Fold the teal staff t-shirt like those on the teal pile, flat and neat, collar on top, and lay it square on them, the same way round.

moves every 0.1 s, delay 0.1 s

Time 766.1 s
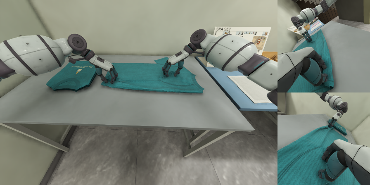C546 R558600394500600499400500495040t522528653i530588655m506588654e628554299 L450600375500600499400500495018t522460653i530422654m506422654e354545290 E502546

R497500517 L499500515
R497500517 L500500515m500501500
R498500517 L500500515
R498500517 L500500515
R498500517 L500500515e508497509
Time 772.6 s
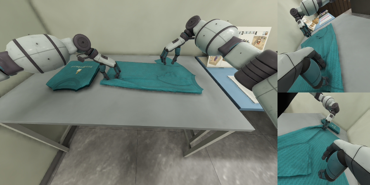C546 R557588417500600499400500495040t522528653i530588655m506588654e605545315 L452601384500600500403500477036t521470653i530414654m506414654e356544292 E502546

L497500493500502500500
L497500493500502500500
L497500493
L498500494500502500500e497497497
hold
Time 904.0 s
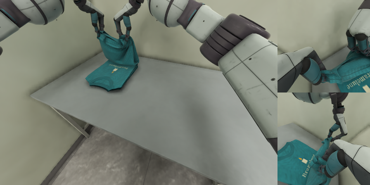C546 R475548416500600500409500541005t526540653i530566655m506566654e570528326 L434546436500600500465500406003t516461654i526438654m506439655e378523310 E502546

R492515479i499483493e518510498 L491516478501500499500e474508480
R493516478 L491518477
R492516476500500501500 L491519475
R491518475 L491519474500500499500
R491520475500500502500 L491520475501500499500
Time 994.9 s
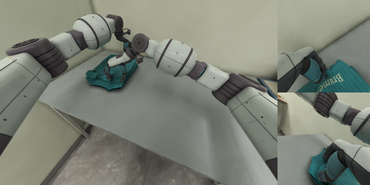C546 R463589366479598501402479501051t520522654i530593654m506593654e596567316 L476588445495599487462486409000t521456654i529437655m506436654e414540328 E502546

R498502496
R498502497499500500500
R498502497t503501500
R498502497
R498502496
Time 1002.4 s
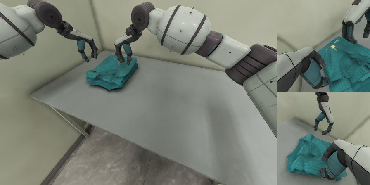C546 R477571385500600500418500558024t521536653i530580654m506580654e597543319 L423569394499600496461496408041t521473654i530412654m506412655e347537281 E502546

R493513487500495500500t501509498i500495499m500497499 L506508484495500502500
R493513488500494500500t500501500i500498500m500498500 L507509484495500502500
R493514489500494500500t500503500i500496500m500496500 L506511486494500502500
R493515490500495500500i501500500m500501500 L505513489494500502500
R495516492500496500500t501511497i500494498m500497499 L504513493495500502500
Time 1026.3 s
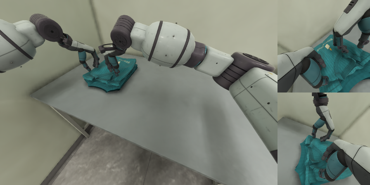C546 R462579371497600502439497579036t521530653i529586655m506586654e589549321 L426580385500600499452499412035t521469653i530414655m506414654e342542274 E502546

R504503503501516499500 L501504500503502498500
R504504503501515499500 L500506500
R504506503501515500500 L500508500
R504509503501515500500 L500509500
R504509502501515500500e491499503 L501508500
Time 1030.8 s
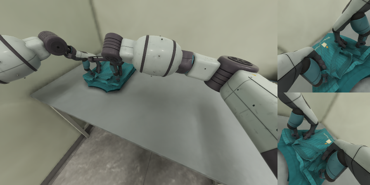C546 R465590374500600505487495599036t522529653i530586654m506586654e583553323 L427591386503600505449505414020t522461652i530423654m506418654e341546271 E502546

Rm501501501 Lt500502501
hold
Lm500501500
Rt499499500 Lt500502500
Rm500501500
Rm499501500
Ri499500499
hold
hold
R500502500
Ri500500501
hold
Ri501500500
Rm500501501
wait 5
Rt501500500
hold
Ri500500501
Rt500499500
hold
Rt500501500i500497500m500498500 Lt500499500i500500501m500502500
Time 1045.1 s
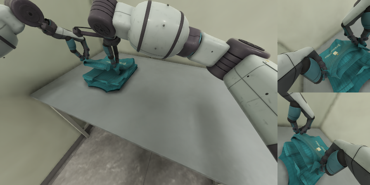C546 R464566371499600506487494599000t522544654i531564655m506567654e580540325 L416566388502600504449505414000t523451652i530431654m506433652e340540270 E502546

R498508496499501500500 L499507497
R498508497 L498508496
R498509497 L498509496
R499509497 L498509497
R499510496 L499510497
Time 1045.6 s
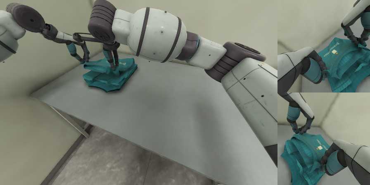C546 R463570369499600505488495599000t522544654i531564655m506567654e579543325 L416570386502600504449505414000t523451652i530431654m506433652e339541268 E502546

R499510497 L499510497
R499511497 L499510497
R499510497e502502499 L499509498
R499509497 L499510498
R499508498 L499509498
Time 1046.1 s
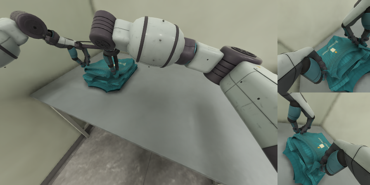C546 R463575368499600505488495599000t522544654i531564655m506567654e580545324 L415576385503600504449505414000t523451652i530431654m506433652e338542266 E502546

R499509498 L499509498
R499509498 L499508499
R500508498 L499508498
R500508498 L499507498
R500506499 L499506499
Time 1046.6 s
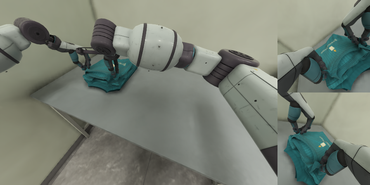C546 R462580367499600505488495599000t522544654i531564655m506567654e580548324 L415580384502600504449505414000t523451652i530431654m506433652e338544264 E502546

R499506499 L500506500
R499505499 L500506500
R500504499 L500504499
hold
hold
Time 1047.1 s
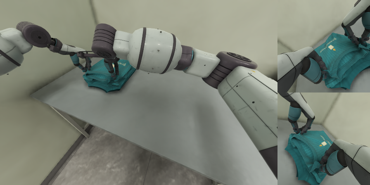C546 R462582366499600505488495599000t522544654i531564655m506567654e580549324 L415582383503600504449505414000t523451652i530431654m506433652e337544264 E502546

hold
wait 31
R499501498 L500501499
R499502497 L499503499
R498503496500499500500 L499504498
R499504496 L499504498
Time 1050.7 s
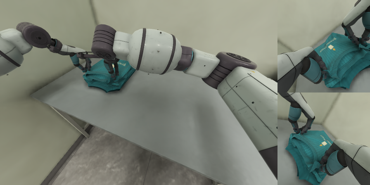C546 R462583365499600505488495599000t522544654i531564655m506567654e580550324 L414583383503600504449505414000t523451652i530431654m506433652e337544263 E502546

R499504495 L500504498
R499504495 L500505498
R498505496 L499505498
R498505497 L499505498
R499505497 L499505499
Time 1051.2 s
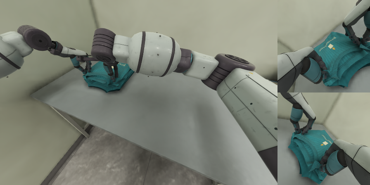C546 R461585363499600505487495599000t522544654i531564655m506567654e579552324 L414585382503600504449505414000t523451652i530431654m506433652e337545262 E502546

R499505497 L500505499e498497497
R500506498e501500500 L499505499
R499505498 L499505499
R500503499 L500504500
R499504499 L500505500
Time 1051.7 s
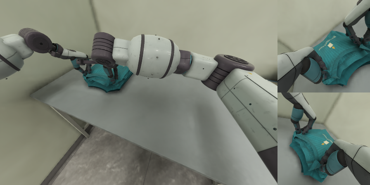C546 R460587362499600505487495599000t522544654i531564655m506567654e579552324 L414588382502600504449505414000t523451652i530431654m506433652e336544262 E502546

R500504500 L500504500
R500503499 L500503500
hold
hold
R500501500
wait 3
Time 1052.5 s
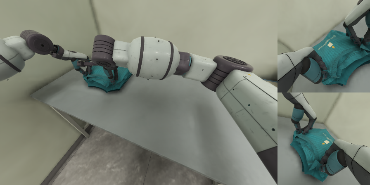C546 R460588362499600505487495599000t522544654i531564655m506567654e579553324 L414589382503600504449505414000t523451652i530431654m506433652e336544262 E502546

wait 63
R500501499t502524491i498485494m501494497 L499501499t500486495i500512496
R500501498t501512495i499496498m500502499 L499501498t500496498i500503498m500496501
R500501497t500494498i499516501m500515500 L498500498t499511501i500491500m499486502
R501500497t500484499i500523500m500519500 L498500498t498519502i500484501m499483502
R501500497t499480501i499521500m500518501 Lt498519502i500483501m500486501
R500500497t499488501i500512499m500514501 L499501498t499511501i500491501
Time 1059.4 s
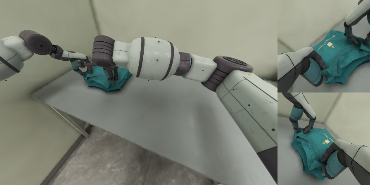C546 R461588361499600505487495599032t522532653i530584655m506585654e580553324 L413589381503600504449505414030t521467653i530416655m506416654e336544260 E502546

R500500497m500509500 L499500498
R500500497 L499500498t500501500
R501500497 L499500498
Rm500500501 L499500498
R500500498 L498500498
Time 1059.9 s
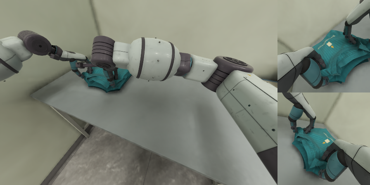C546 R461588359499600505487495599043t521527653i530589655m506593654e580553324 L413589380503600504449505414037t521471653i530413655m506413654e335544259 E502546

R500500497m500498500 L499500498
R500501497m500497500 L499501498
R501501497m500496500
hold
R500500499m500497500
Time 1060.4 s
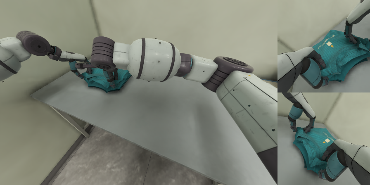C546 R461588358499600505487495599041t521527653i530589655m506590655e580554324 L412589379503600504449505414037t521471653i530413655m506413654e335544259 E502546

hold
Rm500498499
hold
hold
hold
hold
hold
hold
hold
Rm500500501
hold
hold
hold
hold
hold
Rm500500499
hold
hold
hold
hold
hold
hold
hold
Rm500499501
hold
hold
hold
hold
hold
Rm500500499
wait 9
Rm500500501
hold
hold
hold
hold
hold
Rm500500499
hold
hold
R500498500500499500500 L500497500
R500495500 L500495500
R500493500500499500500 L500493500
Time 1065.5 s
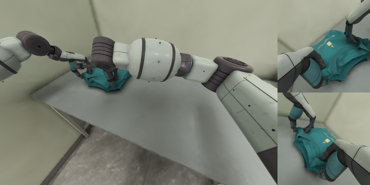C546 R461588358499600505486495599041t521527653i530589655m506589654e580553324 L412588379503600504449505414037t521471653i530413655m506413654e335544259 E502546

R500493500 L500493500
R500493501499499500500 L500492501
R501492501499498500500e501491501 L501492501
R501492501 L501491500
R501491500500498500500 L500491500
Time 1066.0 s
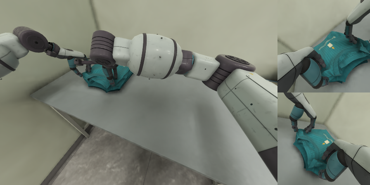C546 R461584358499600504484496599041t521527653i530589655m506589654e581550324 L413584379503600504449505414037t521471653i530413655m506413654e335543259 E502546

R501490500 L500489501
R501489501499498499500 L500490501
R502488503499495499500 L501489502500499500500
R503487505499491500500 L501488503499498500500
R506487509499489500500 L503486506499498500500
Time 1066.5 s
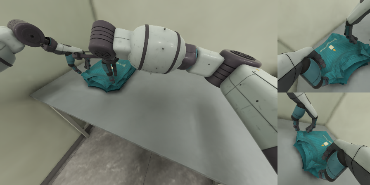C546 R462578359500600504478497598041t521527653i530589655m506589654e583547324 L413579380503600504450505414037t521471653i530413655m506413654e336542261 E502546

R508486513498488500500 L505485509498497501500
R510486516498487500500 L505486511498497501500
R511487517498487500500e516493495 L506487513498497501500e508494517
R511489518499488500500 L506489513499498501500
R510490518499488500500 L506490513499498501500
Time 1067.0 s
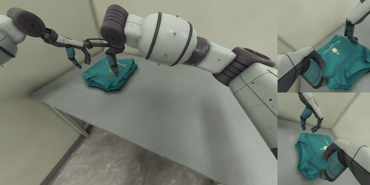C546 R466572366501600501457500590041t521527653i530589655m506589654e589544322 L415572385502600501454502411037t521471653i530413655m506413654e340540268 E502546

R510494518499488500500 L505494512499498501500
R510495519500488501500 L505495512500497501500
R510496518500489501500 L506496512500497500500
R510497517500490501500 L506496512500498500500
R509497517500490500500 L506496512500498500500
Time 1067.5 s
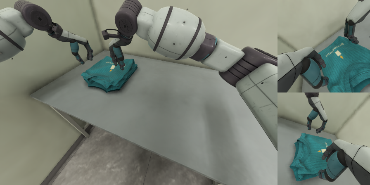C546 R471569375500600500439500580041t521527653i530589655m506589654e594545320 L418569391501600500458500409037t521471653i530413655m506413654e343540275 E502546

R509498517500490500500 L506497512
R509498517500491500500e503499499 L505498512500498500500
R509499516500492500500e503499499 L505499512
R508499515500493500500e502500499 L506499511501498500500
R507499514500494501500e500502500 L505499510
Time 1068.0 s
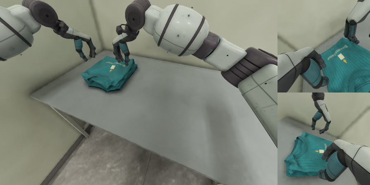C546 R476568383501600500427501569041t521527653i530589655m506589654e595545320 L421568397501600500460500408037t521471653i530413655m506413654e347540281 E502546

R504500509500496501500e500502500 L503499506
hold
R500500500
hold
L500500500
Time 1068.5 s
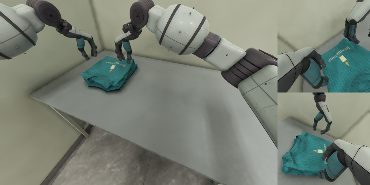C546 R478567387500600500424500565041t521527653i530589655m506589654e595546319 L422567399501600501461501408037t521471653i530413655m506413654e348540282 E502546

hold
R501500505500499500500
R502501512
R503501518500498500500
R503502521500498500500
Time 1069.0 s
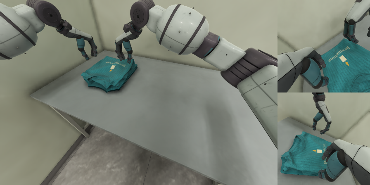C546 R478568390500600500423500564041t521527653i530589655m506589654e594546320 L422567399501600501461501408037t521471653i530413655m506413654e348540282 E502546

R504502524500497500500
R504503525500497500500
R504504525501497500500e490497504
R504505525501497499500
R503505525501496499500
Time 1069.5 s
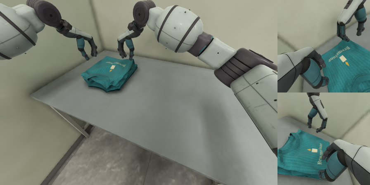C546 R480569402500600500420500560041t521527653i530589655m506589654e588545322 L422567399501600501461501408037t521471653i530413655m506413654e348540282 E502546

R502507524500497500500
R502508522500498500500
R502509519500498500500
R501509516501498500500
R501509514
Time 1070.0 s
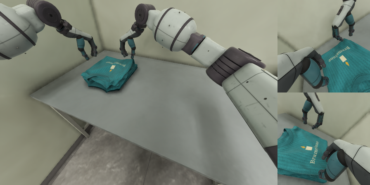C546 R481573413501600499417501556041t521527653i530589655m506589654e581547324 L422567399501600501461501408037t521471653i530413655m506413654e348540282 E502546

R500508512501499500500
R501508510500498500500
R501506507
R500503503
hold
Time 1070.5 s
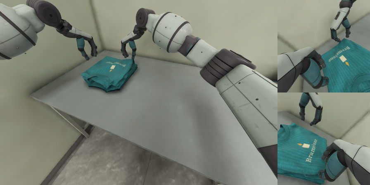C546 R481577418500600499416501554041t521527653i530589655m506589654e577548325 L422567399501600501461501408037t521471653i530413655m506413654e348540282 E502546

hold
hold
R500501500
R500504501
R501506501
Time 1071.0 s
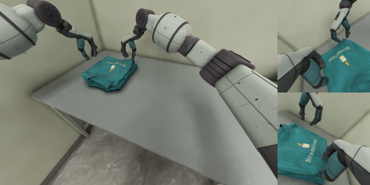C546 R481578418501600500416501554041t521527653i530589655m506589654e577548325 L422567399501600501461501408037t521471653i530413655m506413654e348540282 E502546

R501506501
R501506501501500500500
R500506501
R500506501
R501505501
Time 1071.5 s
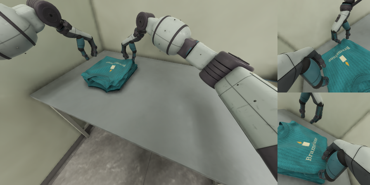C546 R482580419501600500416500554041t521527653i530589655m506589654e578550324 L422567399501600501461501408037t521471653i530413655m506413654e348540282 E502546

R501506501e503500499
R501506501
R501506501
R501506501500500501500
R501506501
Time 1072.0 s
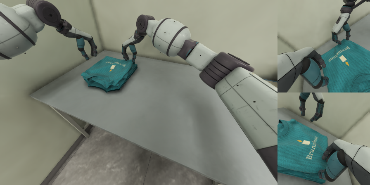C546 R482584419500600500416500554041t521527653i530589655m506589654e578551324 L422567399501600501461501408037t521471653i530413655m506413654e348540282 E502546

R501506501
R501506501
R501506501
R501506501
R501506501
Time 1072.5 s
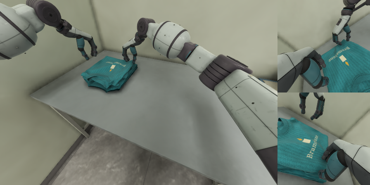C546 R482587420500600501416499554041t521527653i530589655m506589654e579553324 L422567399501600501461501408037t521471653i530413655m506413654e348540282 E502546

R501506501
R501506501
R501507501
R501507501
R501506501
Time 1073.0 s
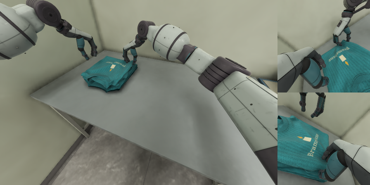C546 R483589420499600501416499554041t521527653i530588654m506588654e579555324 L422567399501600501461501408037t521471653i530413655m506413654e348540282 E502546

Rm500500501
R501504501
hold
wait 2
R501500501
R501496501
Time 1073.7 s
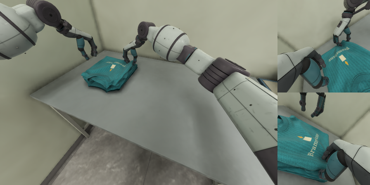C546 R483589420499600501416499554041t521527653i530588654m506588655e579555324 L422567399501600501461501408037t521471653i530413655m506413654e348540282 E502546

R501493501
R500491500499501499500
R500489499
R500488499500500499500
R501488499
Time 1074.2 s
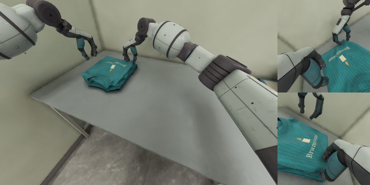C546 R483585420500600500416500554041t521527653i530588655m506589655e578552324 L422567399501600501461501408037t521471653i530413655m506413654e348540282 E502546

R501489498499500499500
R502489497498500498500e500486501
R503489497497500496500e497485501
R504490496497500495500
R505493494497500495500
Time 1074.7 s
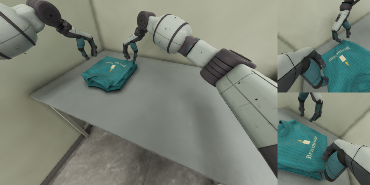C546 R485580419505600497416506554041t521527653i530588655m506589655e577547325 L422567399501600501461501408037t521471653i530413655m506413654e348540282 E502546

R506494494497500495500
R506495493498500496500
R505496493498500497500
R505496494498500497500
R503497496
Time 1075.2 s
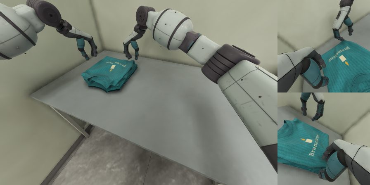C546 R488577415512599493417514554041t521527653i530588655m506589655e578544325 L422567399501600501461501408037t521471653i530413655m506413654e348540282 E502546

hold
hold
hold
R500501501
R500503501
R500506501
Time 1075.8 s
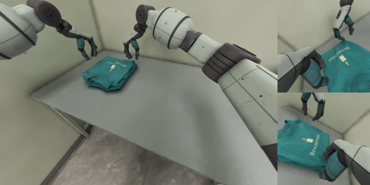C546 R488577415512599492417515554041t521527653i530588655m506589655e577544325 L422567399501600501461501408037t521471653i530413655m506413654e348540282 E502546

R501506501
R501506501
R501506502
R500506502
R500506501
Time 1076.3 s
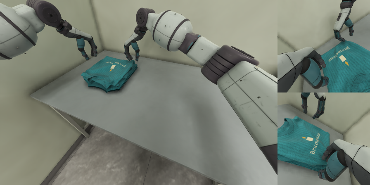C546 R488580416512599492417515554041t521527653i530588655m506589655e577545325 L422567399501600501461501408037t521471653i530413655m506413654e348540282 E502546

R500506501
R501506501
R501506501
R501506501
R501506501
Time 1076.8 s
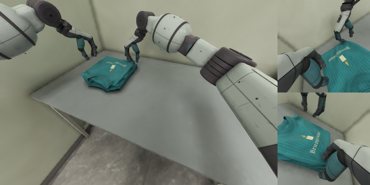C546 R489583416512599492417514554041t521527653i530588655m506589655e577547325 L422567399501600501461501408037t521471653i530413655m506413654e348540282 E502546

R502506501
R503506500
R503505500
R502505500
R503505500
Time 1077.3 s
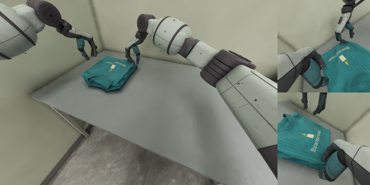C546 R490586416512599492417514554041t521527653i530588655m506588655e578548325 L422567399501600501461501408037t521471653i530413655m506413654e348540282 E502546

R503506500m500500499
R504506500
R504506500
R504506500e504500499
R503505500
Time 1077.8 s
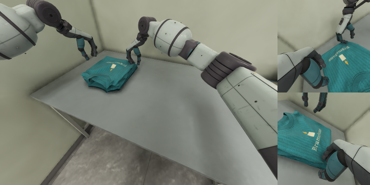C546 R492589416512599493417514554041t521527653i530589655m506588654e580550324 L422567399501600501461501408037t521471653i530413655m506413654e348540282 E502546

Ri500499500
R501503500m500500501
R501503500499500500500
hold
hold
hold
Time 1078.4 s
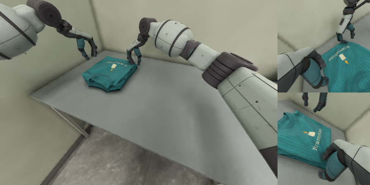C546 R492589416512599493417514553040t521527653i530588655m506588654e580550324 L422567399501600501461501408037t521471653i530413655m506413654e348540282 E502546

hold
R500500500
R500497500
R500495500
R500493500i499499500m500501500
R499492500
R499490500
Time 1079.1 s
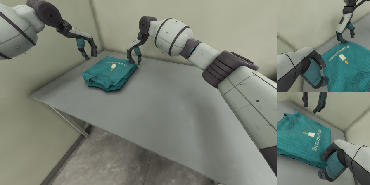C546 R492587416512599492417514553040t521527653i530588655m506588655e580549324 L422567399501600501461501408037t521471653i530413655m506413654e348540282 E502546

R499490501i501501500
R499489501m500499500
R495490500
R491489498
R486490497
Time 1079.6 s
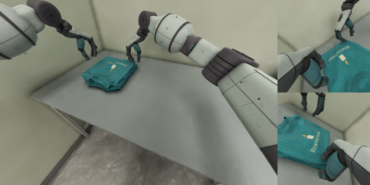C546 R490582416512599492417514553040t521527653i530588655m506588655e578546325 L422567399501600501461501408037t521471653i530413655m506413654e348540282 E502546

R482491496
R480492495
R480492495e490493502
R480493495e490493502
R482494495e490494502
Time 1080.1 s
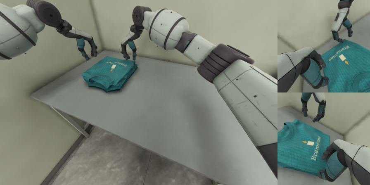C546 R482578414512599492417515553040t521527653i530588655m506588655e573544326 L422567399501600501461501408037t521471653i530413655m506413654e348540282 E502546

R489497497
hold
hold
hold
R499500500
